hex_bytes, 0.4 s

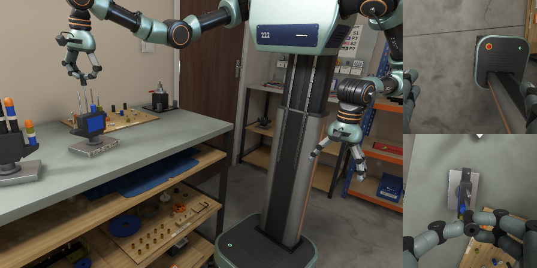R -372 130 791, -9 99 4, -95 -10 29, 8, tips 0 -14 129, 12 11 130, -12 11 131. L 434 349 676, 0 100 0, -66 0 75, 126, tips 0 75 145, 12 -74 147, -12 -74 147. Base. Camera 1226, 1 36 93, 100 -4 0

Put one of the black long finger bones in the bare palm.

7F87F286D800800800FFF800800800800800800800800800800800800800800800000800800800800800800800800800800800800
